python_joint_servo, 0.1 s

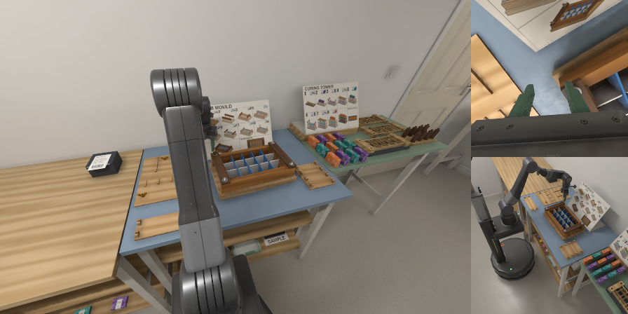R joints 1 44 65 0 71 24, 648 -70 975, 0 0 -100, -41 -91 0, 50. Torso joints 437. Base. Camera -84 -22 1491, 75 -20 -62, -26 -97 0
arm.servo_j([0.009, 0.764, 1.131, 0.000, 1.245, 0.416])
arm.gripper.move(0.050)
torso.move(0.437)
base.move(0.000, 0.000, 0.000)

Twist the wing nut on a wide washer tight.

arm.servo_j([0.035, 0.759, 1.141, -0.001, 1.237, 0.388])
